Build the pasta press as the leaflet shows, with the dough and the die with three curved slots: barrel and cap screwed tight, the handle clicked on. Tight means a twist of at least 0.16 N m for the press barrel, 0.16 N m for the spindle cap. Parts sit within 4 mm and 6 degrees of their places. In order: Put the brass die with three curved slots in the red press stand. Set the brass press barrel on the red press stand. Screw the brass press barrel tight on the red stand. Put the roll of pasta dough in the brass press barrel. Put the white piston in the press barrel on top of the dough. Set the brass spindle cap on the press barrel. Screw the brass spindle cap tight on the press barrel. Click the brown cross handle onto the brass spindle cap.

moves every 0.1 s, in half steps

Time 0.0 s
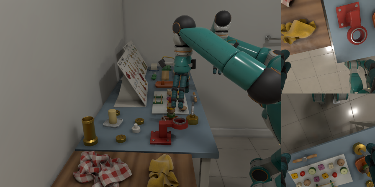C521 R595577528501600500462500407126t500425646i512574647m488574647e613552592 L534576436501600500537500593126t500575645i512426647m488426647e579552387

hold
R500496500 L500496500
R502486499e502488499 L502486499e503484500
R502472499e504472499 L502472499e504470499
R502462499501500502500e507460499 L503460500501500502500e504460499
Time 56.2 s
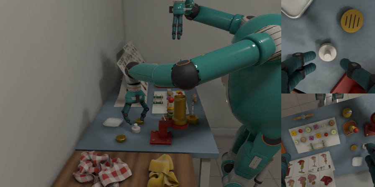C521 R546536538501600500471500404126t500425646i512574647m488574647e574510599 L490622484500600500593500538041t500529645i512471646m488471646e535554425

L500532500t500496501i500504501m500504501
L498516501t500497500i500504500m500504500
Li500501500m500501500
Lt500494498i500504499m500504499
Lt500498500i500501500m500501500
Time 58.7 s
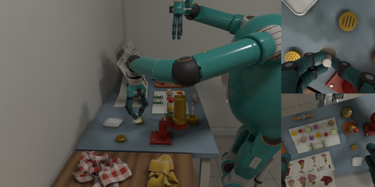C521 R546535538501600500471500404126t500425646i512574647m488574647e574510599 L493612483500600500588500547005t500513645i512488647m488493646e535550422

L539408482500464500500
L547412479499458498500
L548410480500456497500t500493497i500507497m500504498
L550412479500454497500i500508497m500505498
L553416476500452497500t500492497
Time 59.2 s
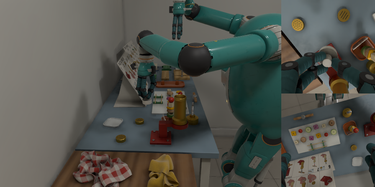C521 R546536538501600500471500404126t500425646i512574647m488574647e574510599 L506588477500600500562500578005t500513645i512488647m488493646e538538411

L561424475499450498500
L571432470499452498500
L580448465500456497500i500508497
L586464463500460497500
L581484467500466497500
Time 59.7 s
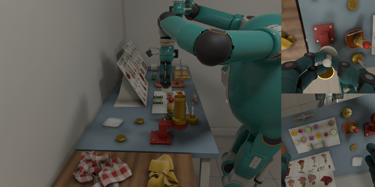C521 R546536538501600500471500404126t500425646i512574647m488574647e574510599 L524574469499600500528500596004t500513645i512488647m488493646e546528399

L572496472500474497500
L556502477500484497500
L538504483499490498500t500494498m500503499
L519504492t500495498i500507497
Lm500502499
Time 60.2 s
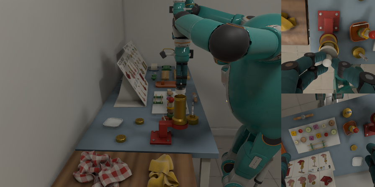C521 R546536538501600500471500404126t500425646i512574647m488574647e574510599 L538574464500600500513500599005t500513645i512489646m488493646e554524392

Li500506498
hold
hold
L500504503
L501510504497500500500
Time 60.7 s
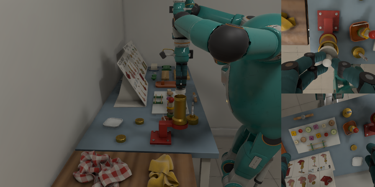C521 R546535538501600500471500404126t500425646i512574647m488574647e574510599 L538574464500600499513501599005t500513645i512488647m488493646e553525392

L501510504
L500508503498500501500
L500512503e500498500
L501518502
L500518500
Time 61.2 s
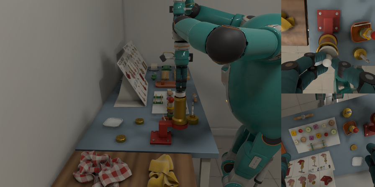C521 R546535538500600500471500404126t500425646i512574647m488574647e575510599 L538578465500600498513502599005t500513645i512488647m488493646e552526393

L500518500
L500518500
L500522500i500508497
L500520500
L500514500
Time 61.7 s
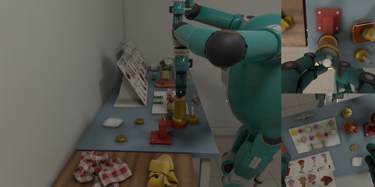C521 R546536538501600500471500404126t500425646i512574647m488574647e575510599 L537583465500600498513502599005t500513645i512488647m488493646e552528393

hold
hold
hold
R505516506500504500500t500508500i500492500m500492500e510496515 Lt500497499i500504499m500501500
R513534513500510500500t500512500i500488500m500488500e519492531 L500498500t500499500i500501500m500501500
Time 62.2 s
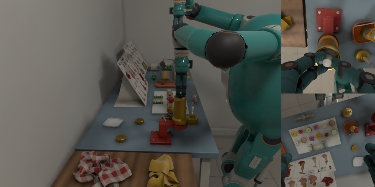C521 R547538539501600500469500405121t500430646i512569647m488569647e575510601 L537584464500600498513502599006t500513645i512488647m488492646e552528393

R522554521500518500500t500511500i500489500m500489500e531488547 Lt500502500i500499500m500498500
R528572529500528500500t500508499i500490499m500490499e540486555 Lt500503500i500497500m500497500
R532582534500536500500t500507500i500489500m500489500e540504555 Lt500504500i500496500m500496500
R534586534499542498500t500506500i500489500m500489500e532526551 Lt500508500i500492499m500488500
R534590534498546501500t500506500i500488500m500488500e530534548 Lt500515500i500485499m500481500
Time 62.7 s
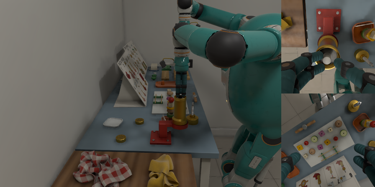C521 R555559548501600500441500420091t500443646i512551647m488551647e585510614 L537583464500600498513502599020t500520645i512482647m488485646e552528392

R533592535500550500500t500507500i500489500m500489500 L500498500t500522500i500479500m500477501
R532586534500552500500t500508500i500489500m500489500 L501480502500498500500t500525500i500475500m500473500
R532588534500552500500t500508500i500488500m500488500 L505466506500494500500i500480500m500479500
R534590534500552500500t500509500i500489500m500489500e532552538 L520468532500484500500
R534588534498554501500t500509500i500495500m500495500e534552537 L535478561500474500500i500495500
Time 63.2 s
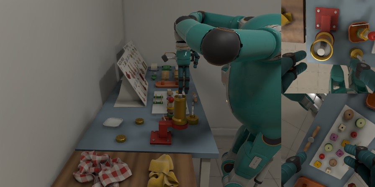C521 R564584557500600500409500458062t500455646i512534647m488534647e593522625 L541577469500600498505502600076t500547646i512454647m488454647e550527395

R533588535498552501500t500509500i500496500m500496500 L546490581500466500500
R533590535500550500500t500511500 L551502587502458499500
R533586535500546500500t500505499i500494499m500494499 L549516586502454499500
R532586534500540500500i500499500m500499500 L549534581502452499500
R529578531500532500500t500504499i500497499m500497499 L543556571503452500500
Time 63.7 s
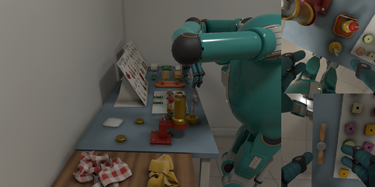C521 R573608566500600500400500500048t500465645i512530647m488530647e603535633 L554582492500600499465501594077t500548646i512453647m488453647e534532420

R525566526500526500500t500512498i500493499m500493499 L533572555503454500500e479542564
R519548518500518500500t500501500i500499500m500499500 L522576538502462499500
R514534512500510500500t500498501i500503501m500503501 L514570525502472499500
R508520507 L510556515503482500500
R502506503 L506540508501490502500
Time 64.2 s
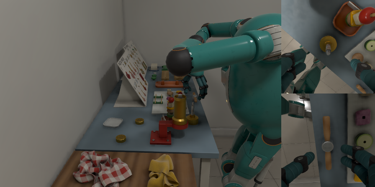C521 R577618570500600500401500511045t500468645i512530647m488530647e609542636 L559600501500600500440500580077t500548646i512453647m488453647e531544431

L504520505500496500500
L501506502
hold
hold
L499514498t500499500m500501500
L497532500t500495500i500503500m500504500
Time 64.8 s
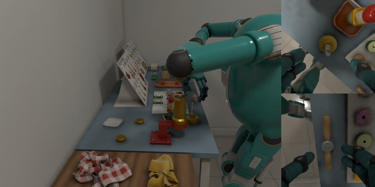C521 R577618570500600500401500511046t500467646i512531647m488531647e609542636 L559603501500600500439500580077t500548646i512453647m488453647e531547432

L500550500t500496500m500503500
L500564500t500498500i500502500m500501500
L497570500t500495500i500505500m500505500
L497572500501498502500t500499500i500501500m500501500
L499566498t500495500i500504500m500504500
